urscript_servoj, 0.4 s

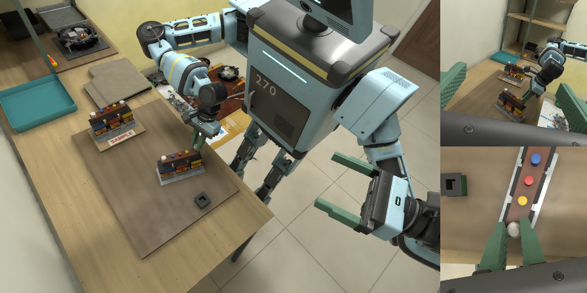R joints 90 34 -96 132 -125 86 88, 353 -89 976, 34 7 -94, 21 -98 0, 17. L joints 27 51 30 120 -52 77 -29, 343 313 1305, 33 -94 -7, -94 -33 -1, 110. Torso joints 507. Base. Camera 683 326 1709, -44 -40 -81, -76 64 10
servoj([1.5730, 0.5852, -1.6773, 2.3037, -2.1731, 1.5049, 1.5392]) # right
rq_move(216) # right
servoj([0.4704, 0.8943, 0.5241, 2.0987, -0.9099, 1.3354, -0.5027]) # left
rq_move(0) # left
set_torso([0.507])
set_base([0.000, 0.000, 0.0000])

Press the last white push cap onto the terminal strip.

servoj([1.5629, 0.5823, -1.6828, 2.2836, -2.1863, 1.4938, 1.5275]) # right
rq_move(234) # right
